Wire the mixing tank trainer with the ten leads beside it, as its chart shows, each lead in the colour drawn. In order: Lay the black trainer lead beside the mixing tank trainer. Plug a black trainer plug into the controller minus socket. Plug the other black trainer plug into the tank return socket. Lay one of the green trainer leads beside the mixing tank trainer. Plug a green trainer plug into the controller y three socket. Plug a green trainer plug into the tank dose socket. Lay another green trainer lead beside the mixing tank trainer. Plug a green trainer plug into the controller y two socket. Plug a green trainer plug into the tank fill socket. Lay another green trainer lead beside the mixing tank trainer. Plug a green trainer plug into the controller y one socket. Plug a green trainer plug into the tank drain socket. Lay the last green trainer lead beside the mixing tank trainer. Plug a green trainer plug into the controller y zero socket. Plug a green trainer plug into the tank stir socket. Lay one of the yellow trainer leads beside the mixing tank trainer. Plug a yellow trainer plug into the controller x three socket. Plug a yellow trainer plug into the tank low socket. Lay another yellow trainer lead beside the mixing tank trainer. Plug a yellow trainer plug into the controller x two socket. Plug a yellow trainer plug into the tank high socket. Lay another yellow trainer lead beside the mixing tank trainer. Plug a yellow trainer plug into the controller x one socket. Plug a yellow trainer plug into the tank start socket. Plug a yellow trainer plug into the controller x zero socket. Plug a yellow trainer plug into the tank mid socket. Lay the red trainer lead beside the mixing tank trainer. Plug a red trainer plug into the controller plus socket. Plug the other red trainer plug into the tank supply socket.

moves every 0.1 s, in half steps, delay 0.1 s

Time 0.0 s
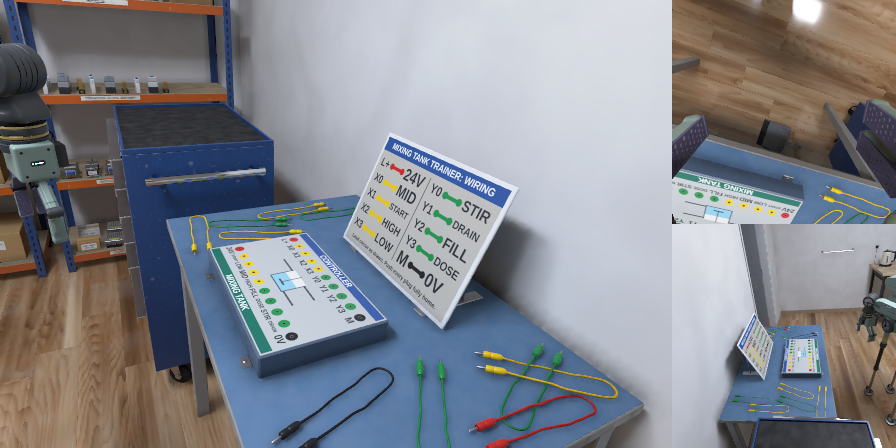C525 R386583411500600500429500570120e301551422

hold
B501498500
B503493500
B505485501
B507477501
B510471502
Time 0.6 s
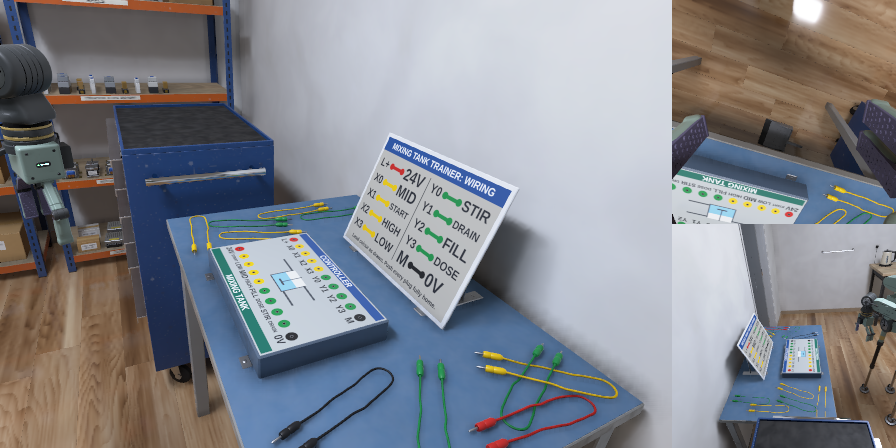C525 R390583410500600500429500570120e303551421

B512466502
B513462502
B514460502
B514459502
B514460502
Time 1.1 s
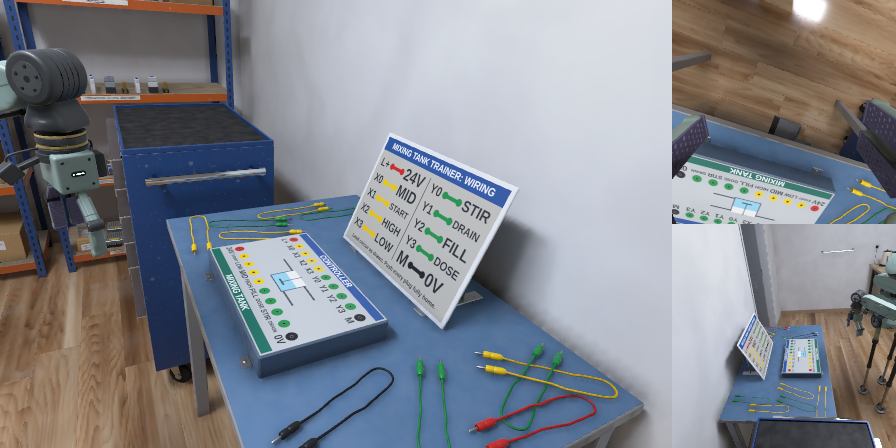C525 R407583402500600500428500570120e320551413

B513463501
B511467501
B509472501
B508478502
B506485501
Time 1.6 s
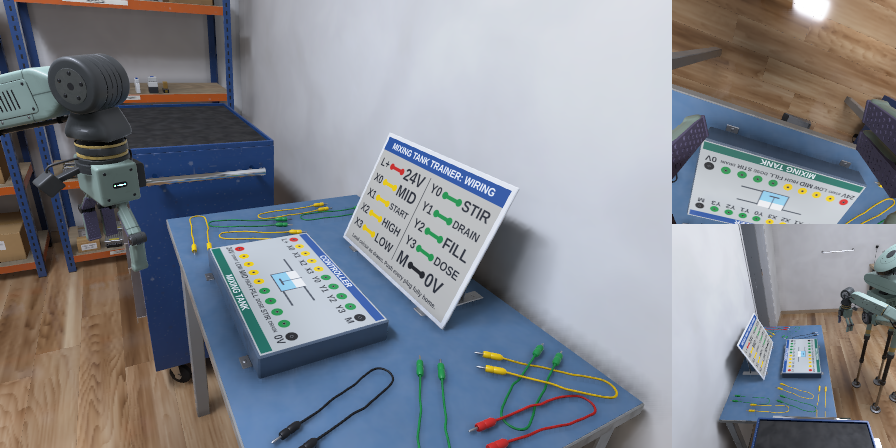C525 R423583395500600500428500569120e338551404

B502493500
hold
hold
hold
hold
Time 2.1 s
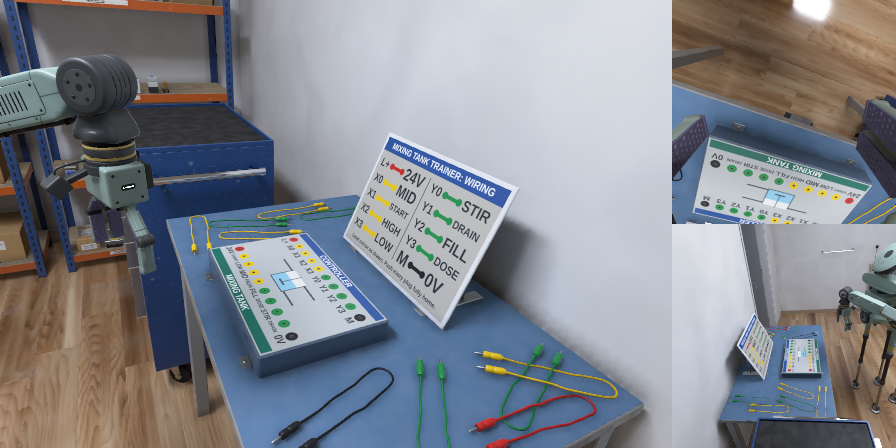C525 R426583393500600500428500569120e341551402

hold
R513504501
R531510502
R560518502500504500500
R586526502500510500500
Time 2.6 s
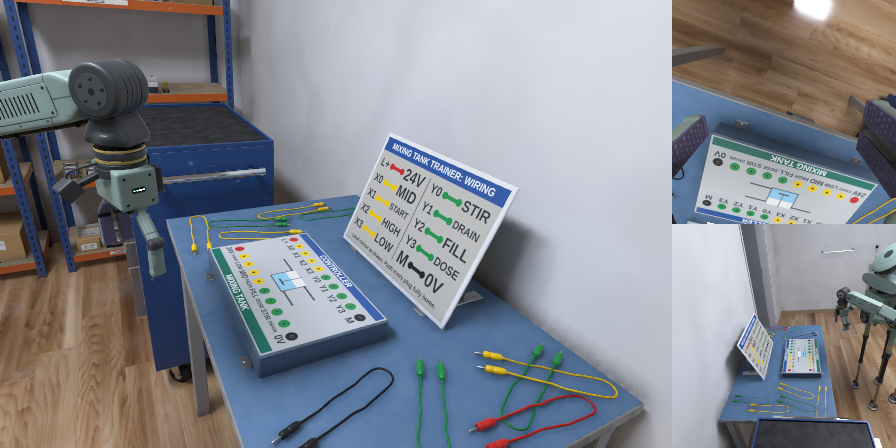C525 R431585393500600500428500569120e344550404

R606532502500516500500e598484540
R617536503500520500500e611488539
R622536503501522497500e616496534
R624538504501522497500
R622538503501522497500
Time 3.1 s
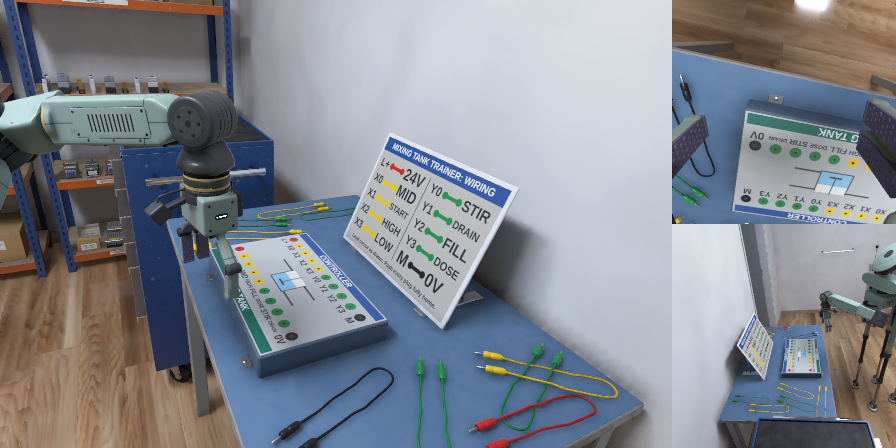C525 R460594395499600500440500580120e371547414

R622538503501522497460
R622538503501522497460
R622538503501522497460
R622538503501524497460
R622538503501524497460
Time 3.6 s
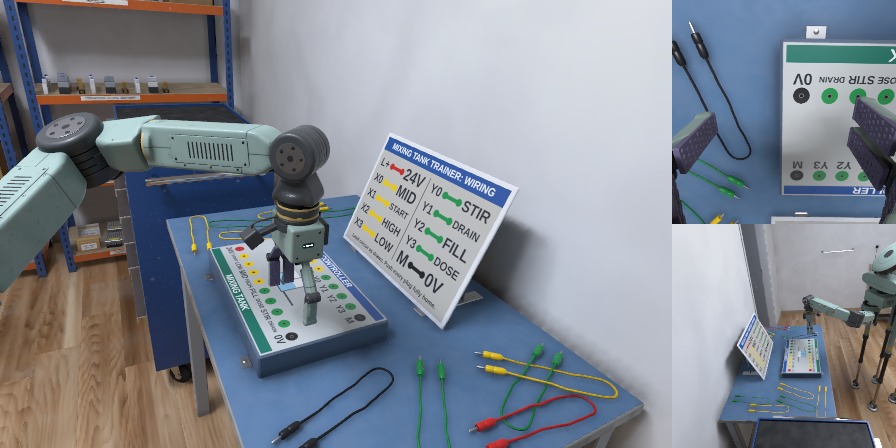C525 R492604396499600499457500591104e402552418

R623540503501522497460
R622542503503520497460
R608548503503516497460
R589550503501510497460
R558544503501504497462
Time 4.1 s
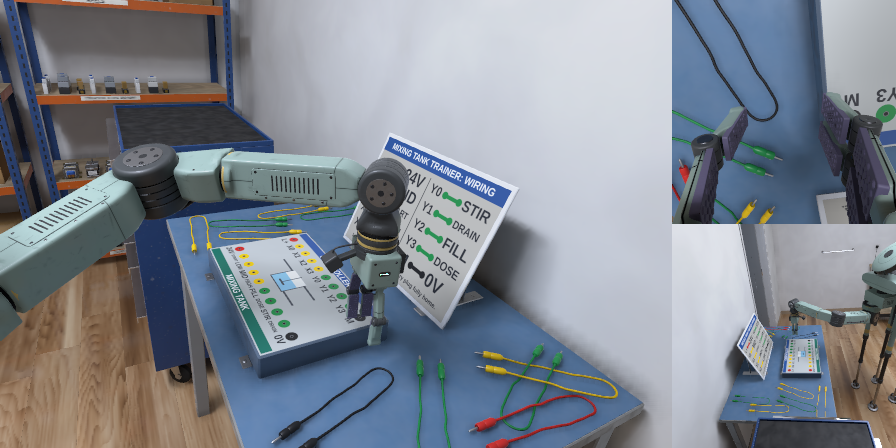C525 R522615397499600500474500597059e431561412

R527536501
R507520501
hold
hold
hold
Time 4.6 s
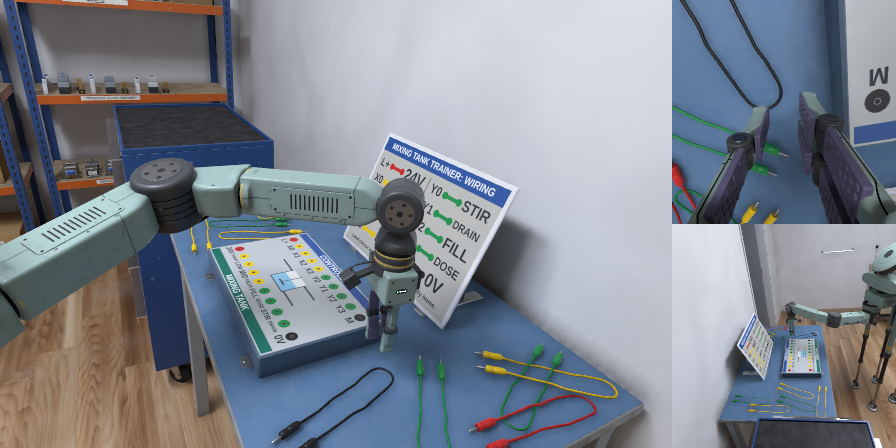C525 R528621398500600500475500597025e438565409

R501514497500500500492
R502532495
R503552492
R502560490500502500500
R501554493
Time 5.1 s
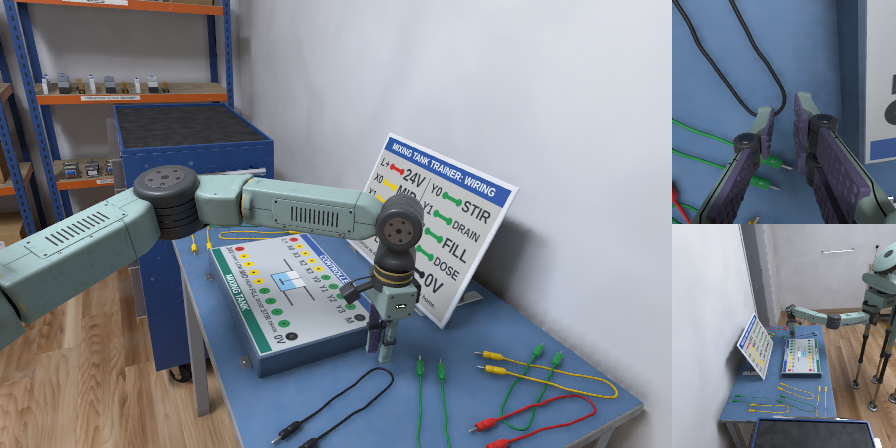C525 R528627397500600500475500597017e438568409

R499538498
R500518500
R500506500500500500483
hold
hold
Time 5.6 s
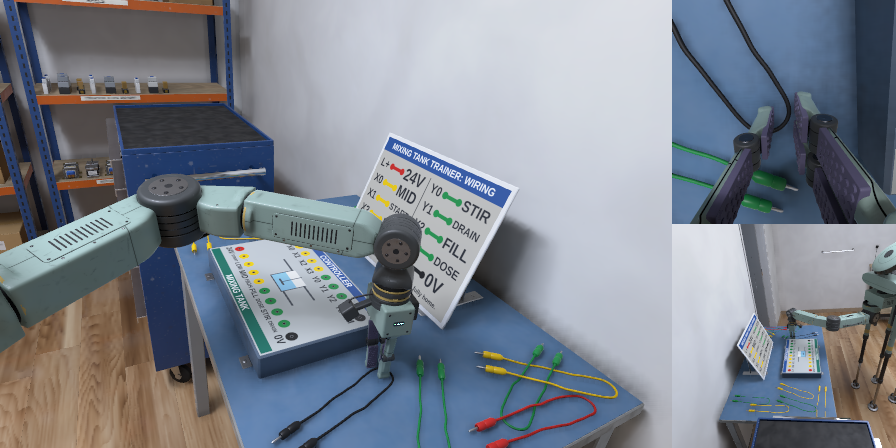C525 R528635396500600500475500597017e439572410

hold
hold
hold
hold
hold
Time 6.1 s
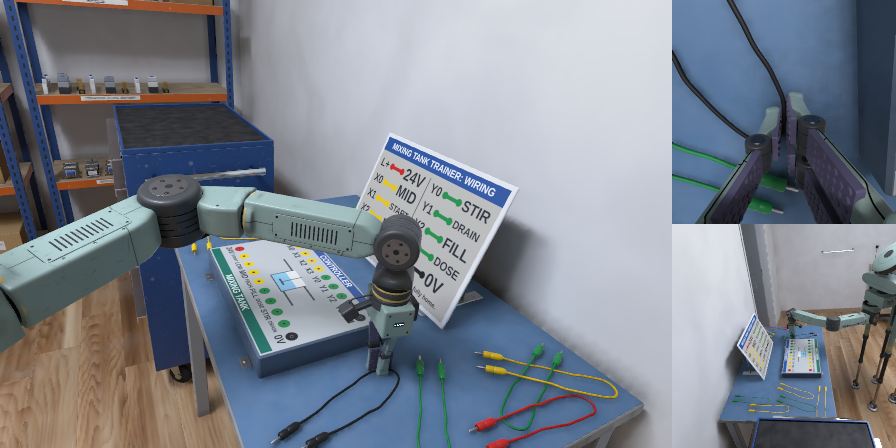C525 R528635396500600500475500597004e439572410

hold
hold
R498502501
R497494499
R495482498
R492462492
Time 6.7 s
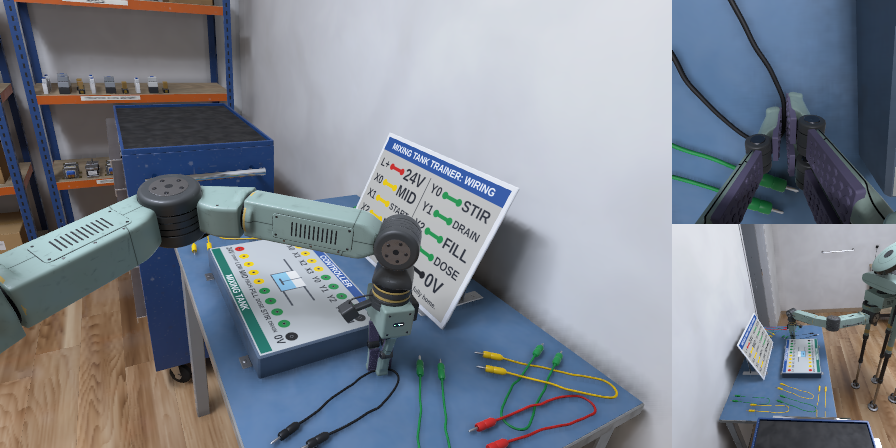C525 R528635396500600500476500597003e439572410

R488444488
R483430481500494500500
R475420474500486500500
R464412463499472498500e473440499
R455408452499458498500
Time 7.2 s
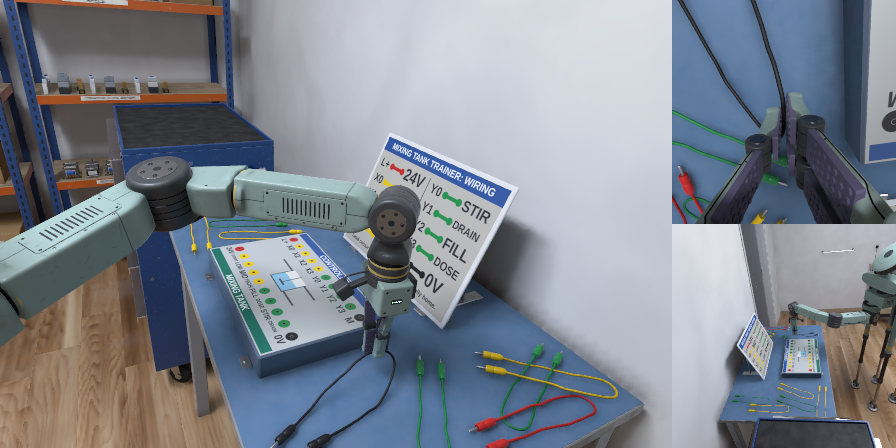C525 R524620392500600501471500596003e435564410

R445410444500444496500
R438416433499436494500e457458506
R432416429500434489500e456470509
R433412431501432487500e459474507
R439410441499432483500e466476502
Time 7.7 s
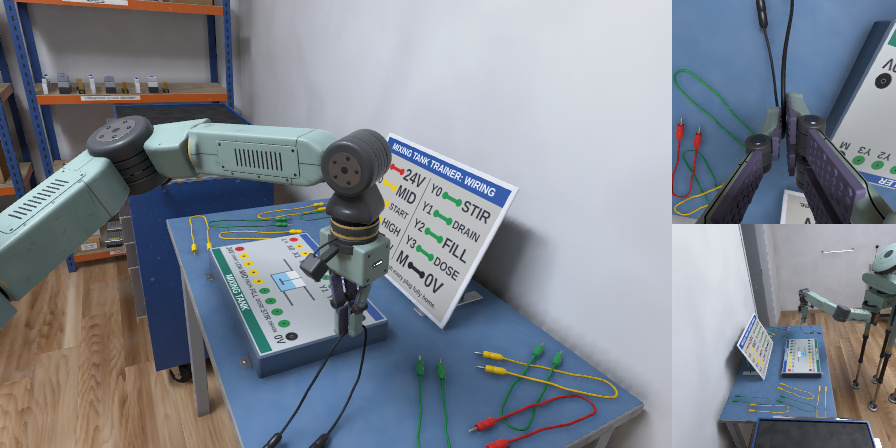C525 R509596376507600503428503570003e424550411

R448408455498432481500e467472499
R453406482497432477500e455464498
R457406506495432478500e455476502
R463412536491432480500e450486506
R469422559487434481500
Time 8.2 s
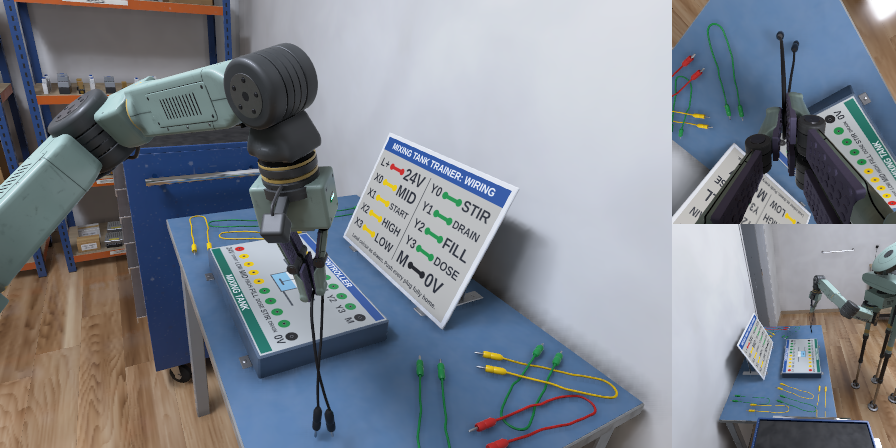C525 R495572367522597511403520516003e413542411

R472434585486434484500
R470446601484436488500
R466462616483434490500
R463478624483434490500
R460488629483434492500
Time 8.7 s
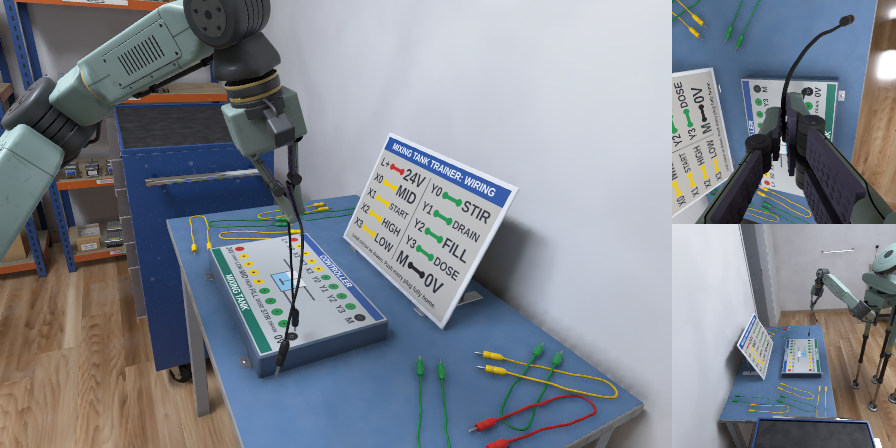C525 R488556386528595513413530462003e396539412

R460494629483436492500
R460498629482436493500
R461502624483436490500
R460506629483434490500
R464510623483436492500
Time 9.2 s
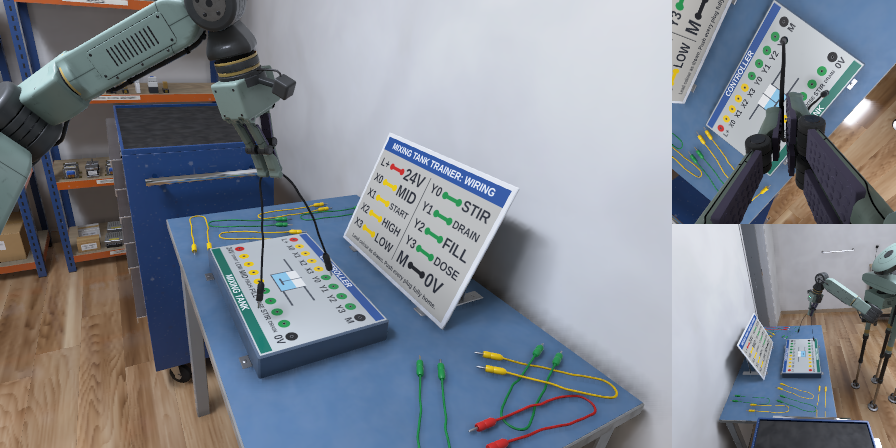C525 R476554423528595513458524412003e381542413

R470524605482436493500
R480538579482436495500
R496544541483436496500
R508542509483438496500
R521548478487450499500
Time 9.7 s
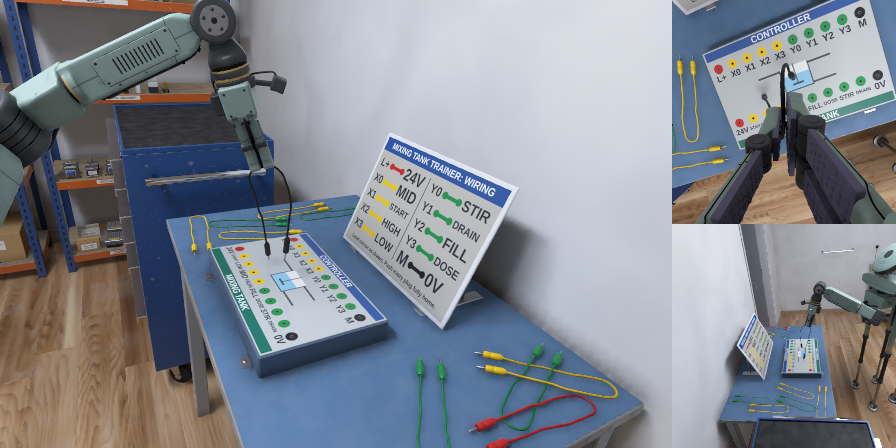C525 R469561447526596512516508402003e377545414

R527556453488464503500
R539560426491480508500
R548562405491492510500
R552566394492498512500
R551570397493500514500
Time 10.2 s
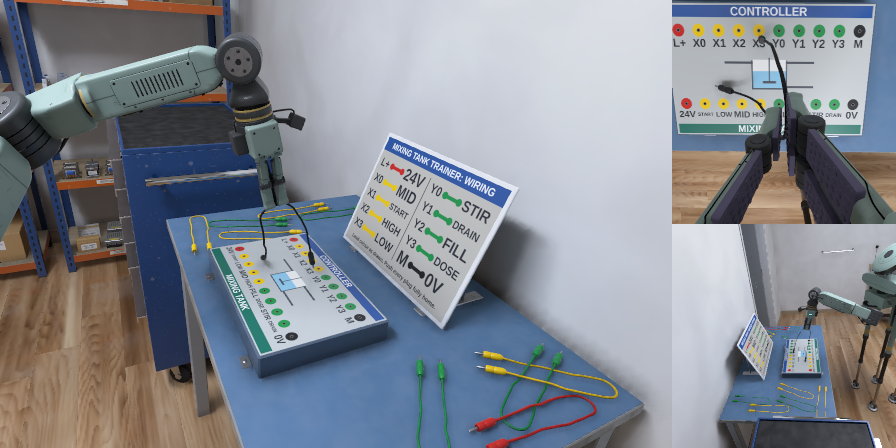C525 R477576432519598510544500410003e381545415

R546578406491502515500e565516509
R543584413491502515500e569524509
R541594419491500515500
R535590430493500514500
R528584440495500509500
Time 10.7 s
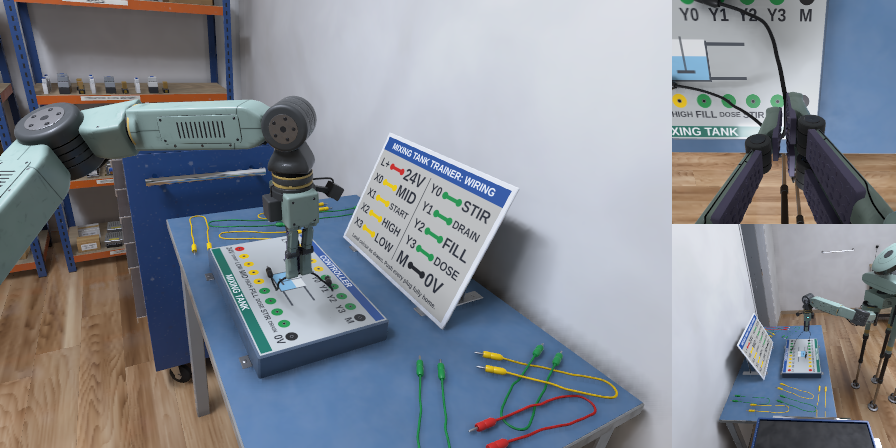C525 R490598408505600503544500410003e398549417

R522570455497500503500
R517558464
R514546472498500501500
R509530481
R504518489500500500522
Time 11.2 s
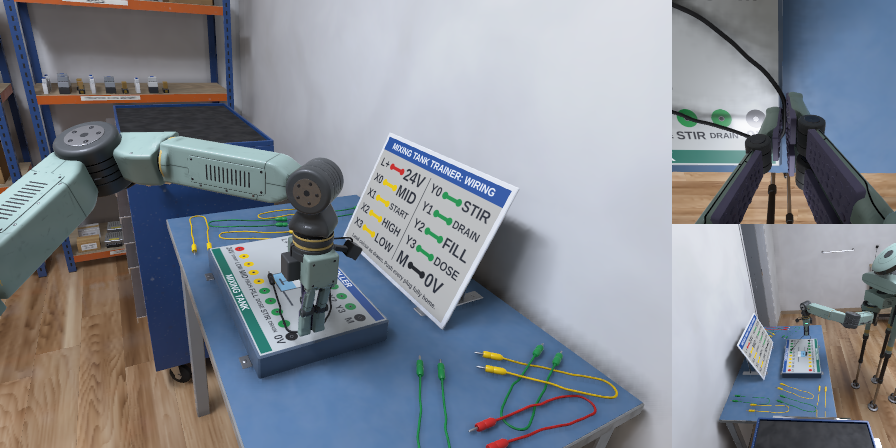C525 R496616397500600500544500410003e408556418

R502508495
hold
R500500500
hold
hold
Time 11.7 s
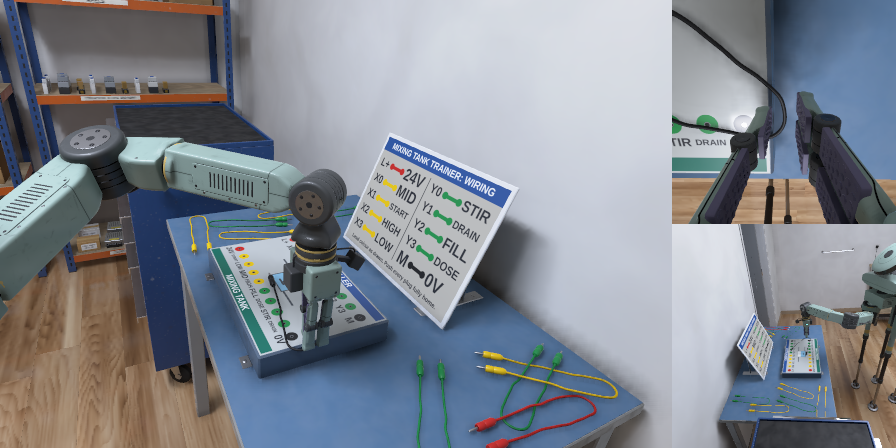C525 R497618395500600500544500410025e409557418

hold
hold
R501486506
R502472514500504500500
R506468533503518501500
R510472548503536501500
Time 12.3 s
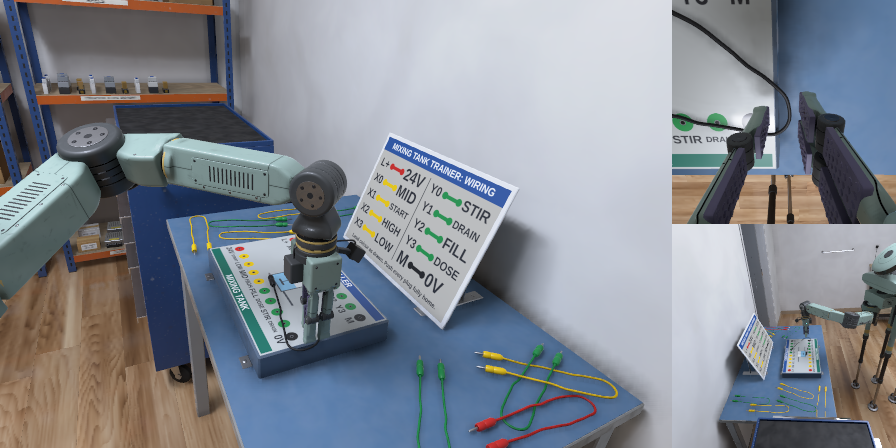C525 R497614397500600500542500409026e409556418

R512478552503554503500
R509486544505564502500
R509490540506566504500
R508492538506568504500
R508494538504566505500
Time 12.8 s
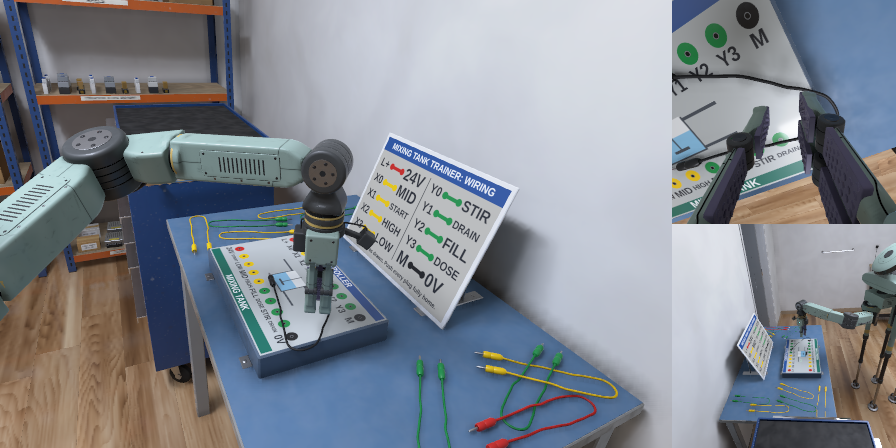C525 R499610409498600504491504400026e410557418

R507494541505568507500
R510492542505568507500
R509492540505568507500
R509494540506568508500
R509494540504566509500
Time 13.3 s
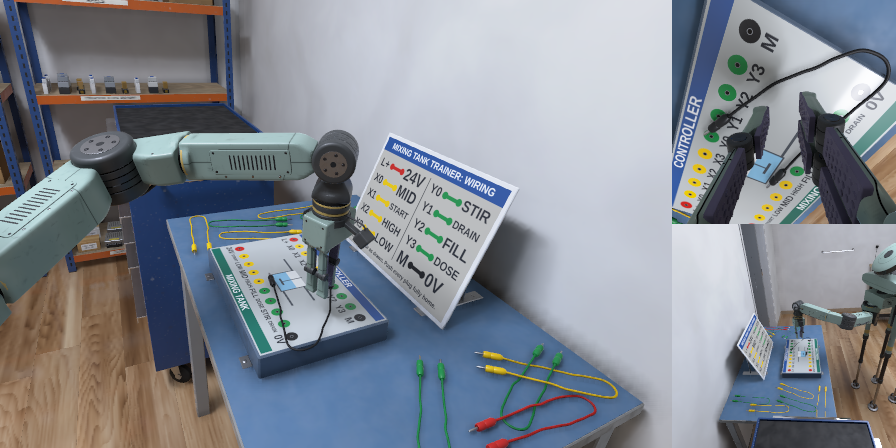C525 R501608419497600509439505421026e413559418

R507496541504566509500
R507496541504568509500
R509498540505568511500
R509498540503564512500
R509502546503558512500
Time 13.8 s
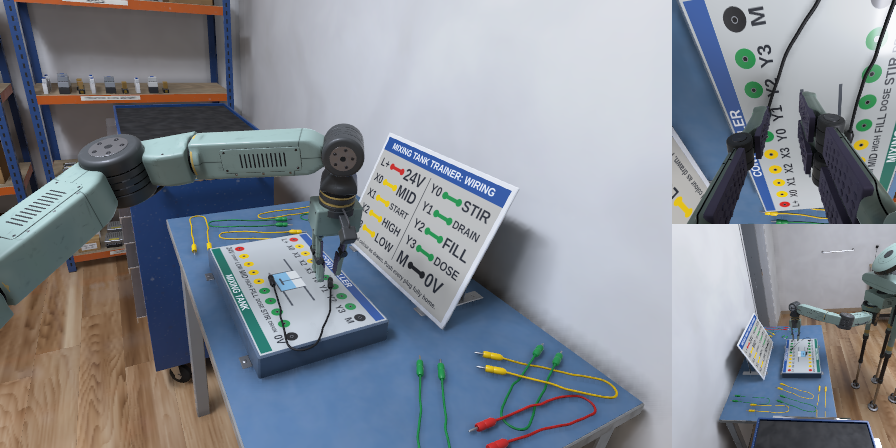C525 R503607431495599515403499476026e416559417

R509508551502550510500
R509518540502530505500
R504524524501512502500
R502518510
hold
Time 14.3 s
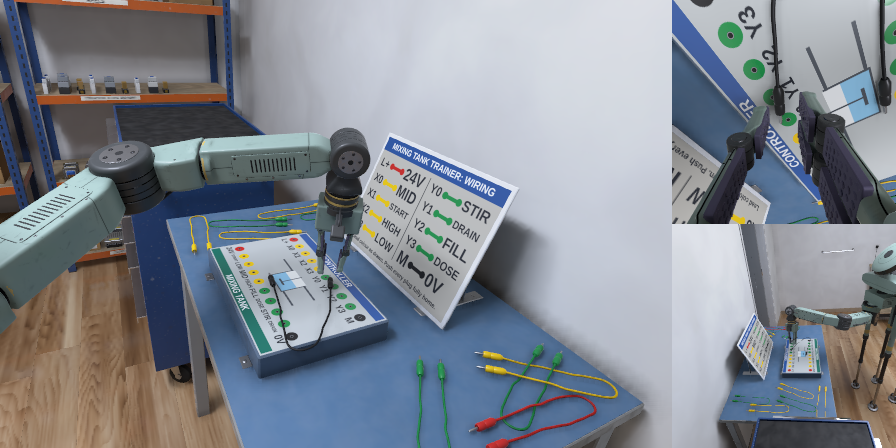C525 R505610440494598518400493506026e420562417

R500500500
hold
R500502500
R500510500502498499500
R502524499502496499500
R502538499503494501500
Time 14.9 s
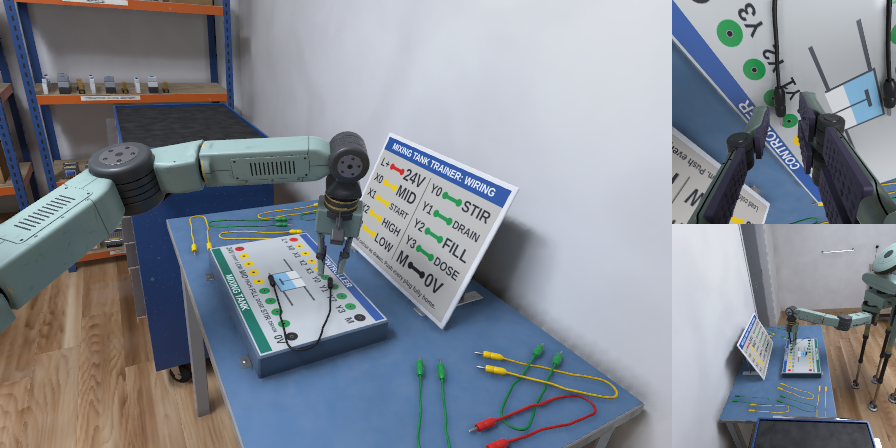C525 R505612440494598519400493505026e419562417

R504548498504492500500
R502542499
R500528500
R500514500
R500504500500500500475
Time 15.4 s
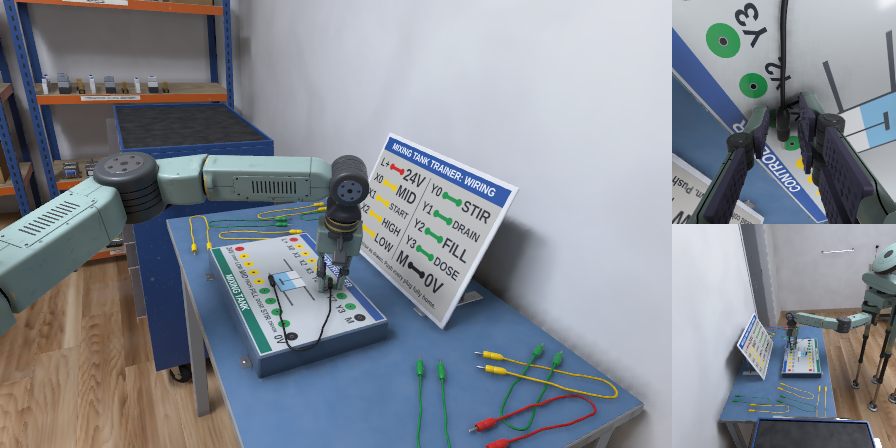C525 R505621440493598520400493500026e420567418

hold
hold
hold
hold
hold
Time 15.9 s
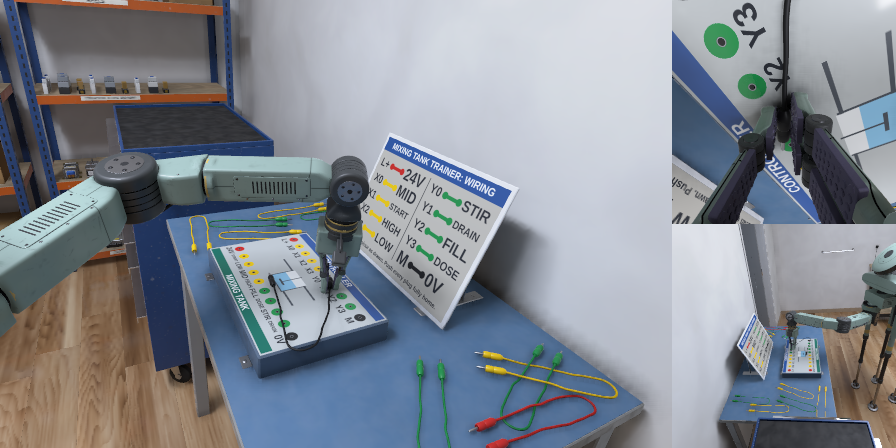C525 R505622440493598520400493500011e420567418

hold
hold
hold
hold
R503500501
R503486501
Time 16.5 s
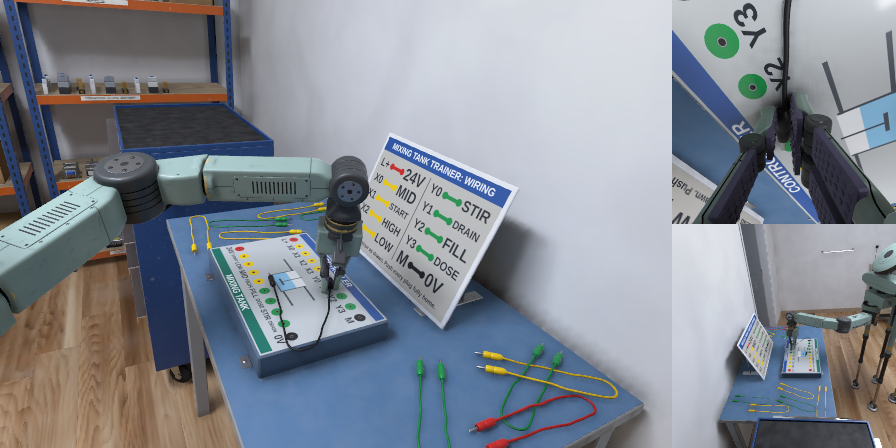C525 R505622440493598520400493500011e420567418

R500470500500496496500
R497456499501484482500
R497454497501472467500
R496460495499464457500
R495468493494460452500
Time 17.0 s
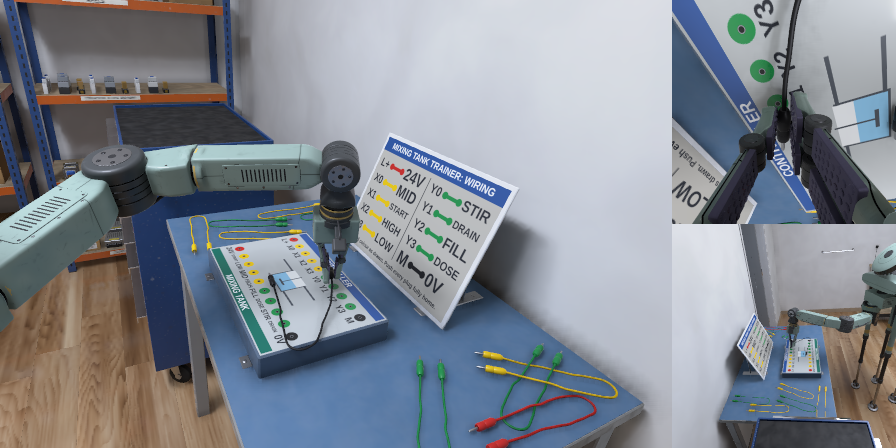C525 R505615440500598521400502492011e413564419

R496474491491458449500e413524521
R498476486486458449500e420534518
R499482478482460449500
R499488474480460450500
R501492473475462448500
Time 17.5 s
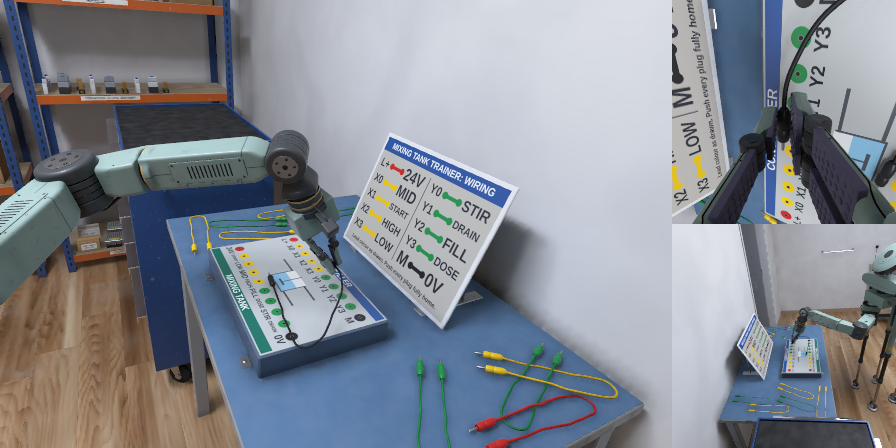C525 R504607437535591522420541457011e392569423

R502496471471466449500
R502500471469468450500
R502500471468468451500
R504500470462472449500
R504502470460476450500e461618480
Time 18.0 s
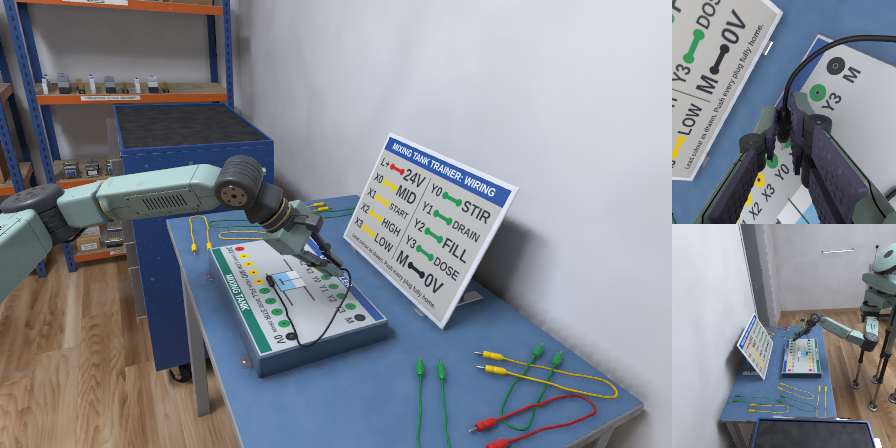C525 R505606429569569519468554422011e375587423

R505504472457478451500
R507506471455480452500
R509510472456486454500
R514514472455490457500
R527520473459492461500
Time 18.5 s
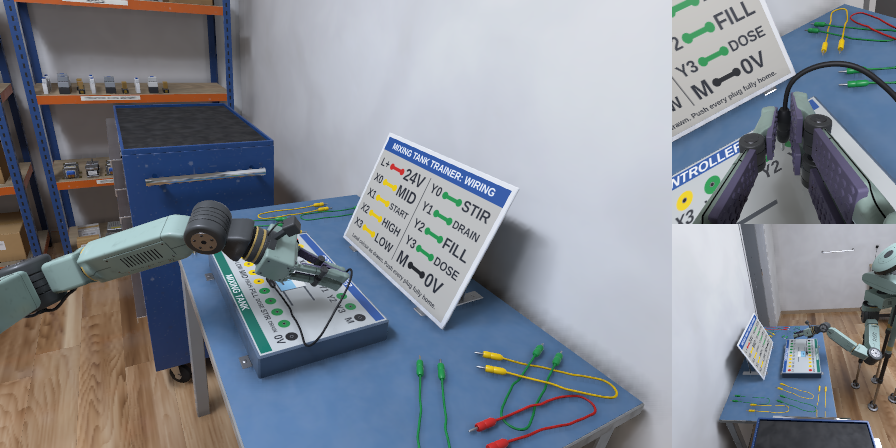C525 R507607421591539513504525403011e368620415

R539528474467494471500
R540532482481498482500
R533528494
R515516500
hold
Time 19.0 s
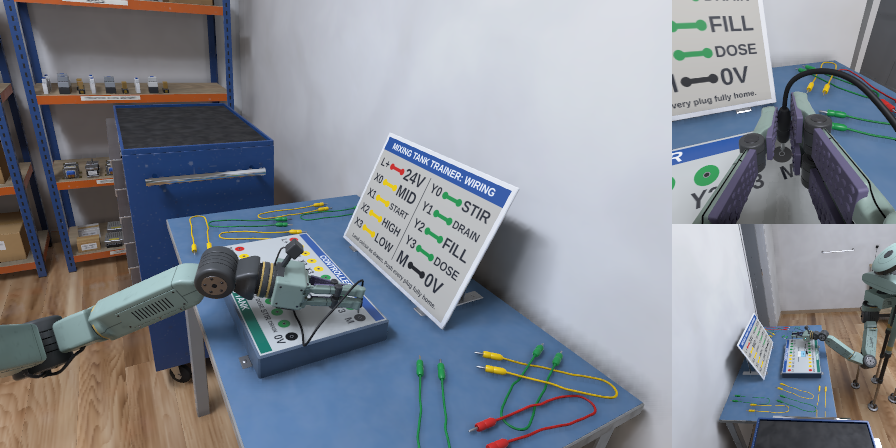C525 R515613417598520510510500401011e374641404

R500500500
hold
hold
R500502500497500499500
R499504503496500500500
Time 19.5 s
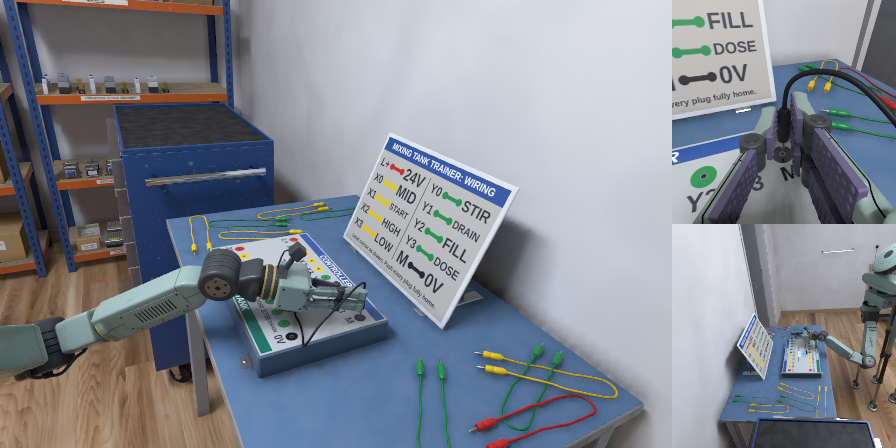C525 R516614417598520510510500401011e375641404

R499506503496500500500
R500508500
R500512500
R500514500
R500510500
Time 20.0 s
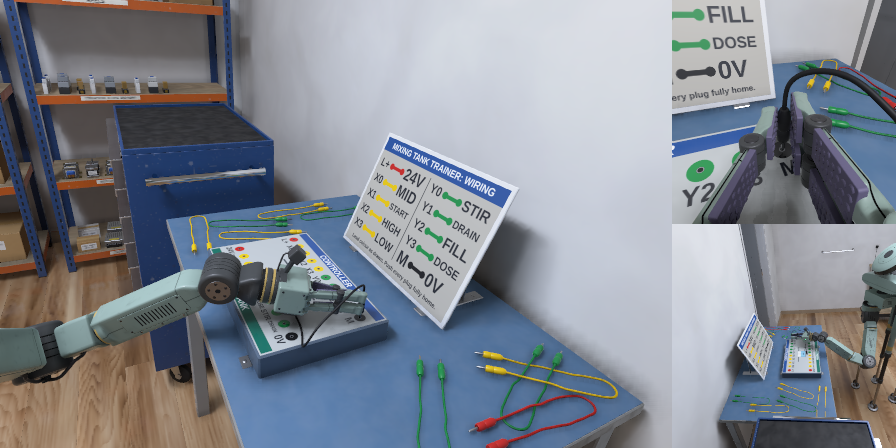C525 R516616417598519510510498401011e374642402

hold
hold
hold
R503516501500500504500
R503526501499500507500
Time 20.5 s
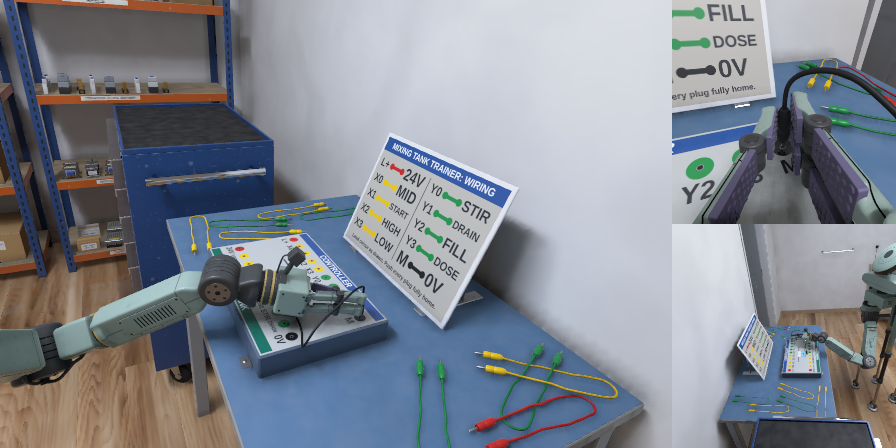C525 R515617417598519510510498401011e374643402

R503534501499500507500
R503534501
R504532500499500507500
hold
hold
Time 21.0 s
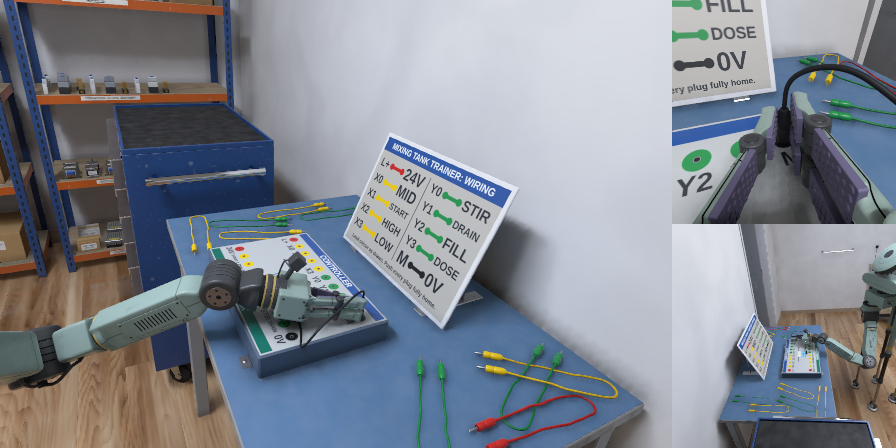C525 R516619417597520510510498401011e374644401

hold
R503512501497500503500
R500500500498500501500e497494503
R500498500
R500498500500500500514
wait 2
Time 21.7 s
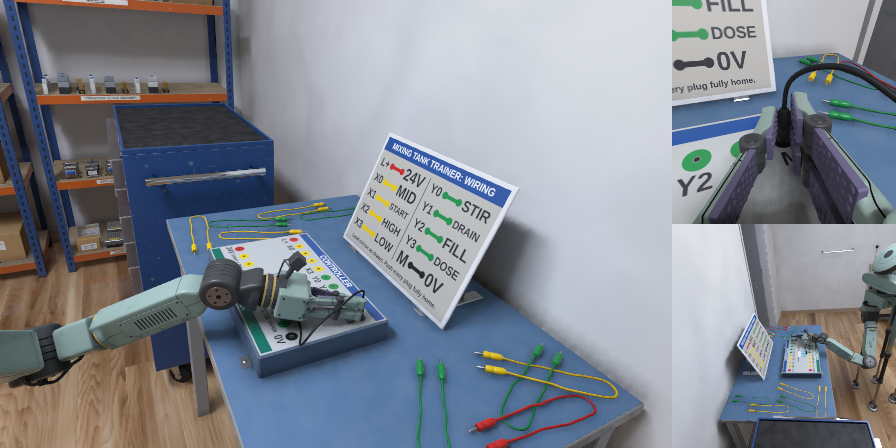C525 R516619417597520510510498401012e374643402

hold
R498498501
R487496499
R470494500
R448488505506500508500
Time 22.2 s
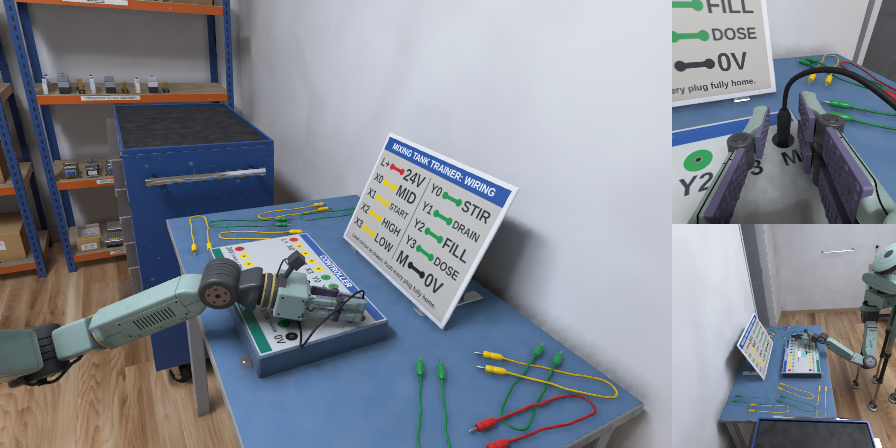C525 R515619417597520510510498401025e373643401

R434484514515502520500
R440482518524506535500
R457484517532510547500
R467482519535514555500
R469484520535516555500
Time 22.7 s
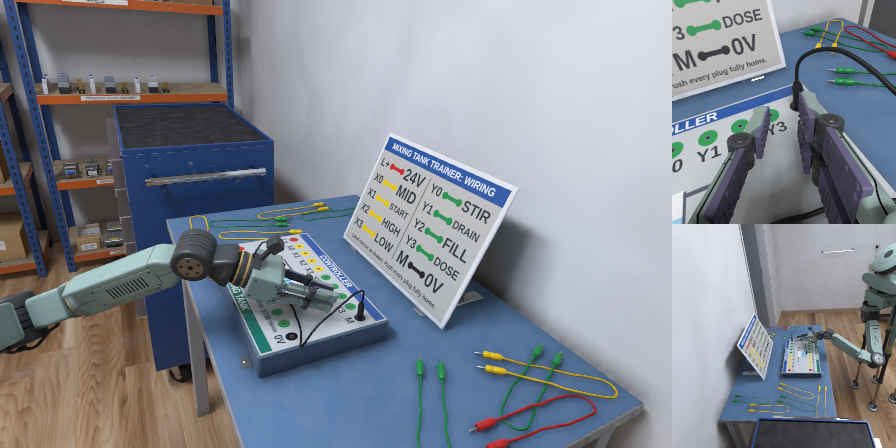C525 R501615420591540511506515401025e362626409

R470484522532520554500
R472486521528522553500
R472486521526524554500
R472486521523528553500
R473486523522530554500
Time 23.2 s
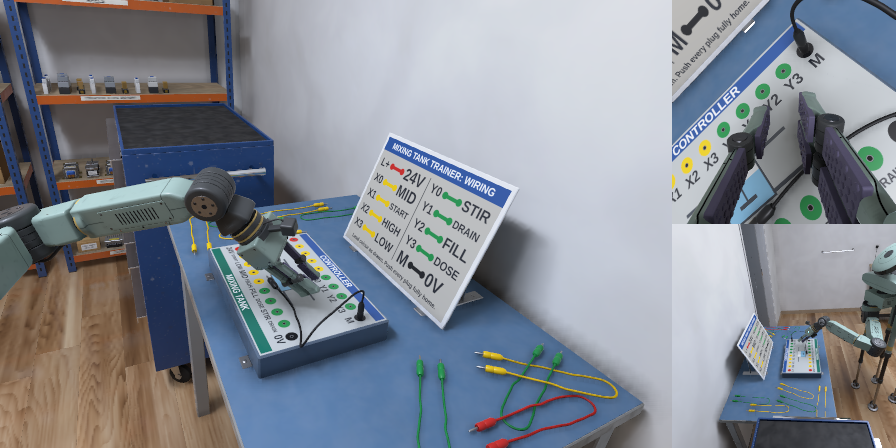C525 R493611425564576513474537411025e367590422

R473486523516530552500
R474488525513532553500
R476492524511534554500
R476492524509536555500
R474494525504534553500
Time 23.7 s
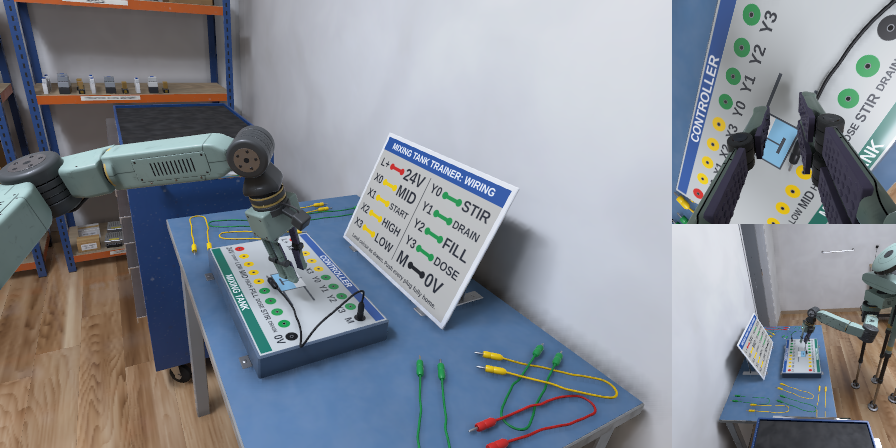C525 R486608431525596512433526430025e382568423

R469500529500532546500
R464506531497526538500
R469516524500516524500
R481524513
R493520505
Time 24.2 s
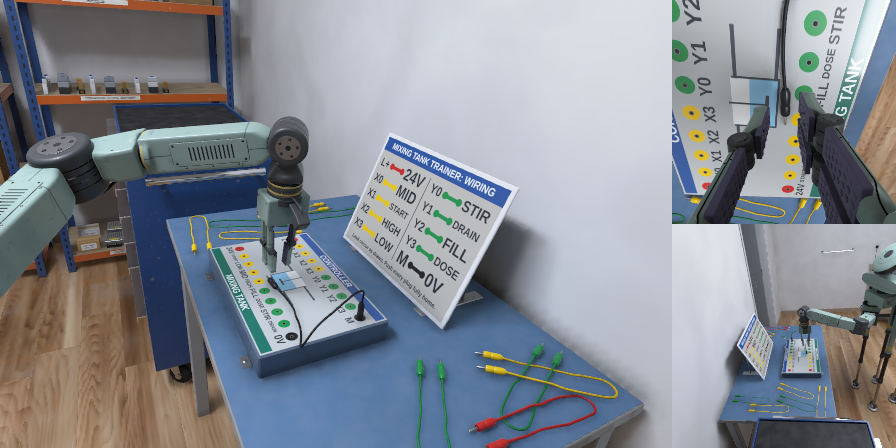C525 R477608438491599510414497450025e394561422

hold
hold
hold
R500512500
R499524498501498502500
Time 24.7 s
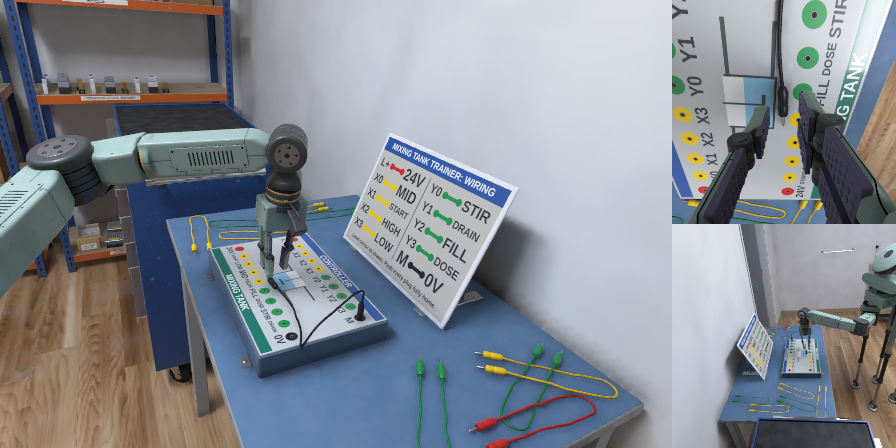C525 R477611438490599510413497450025e393562422

R499540498
R502548499503498501500
R500544500
R499528498
R500512500
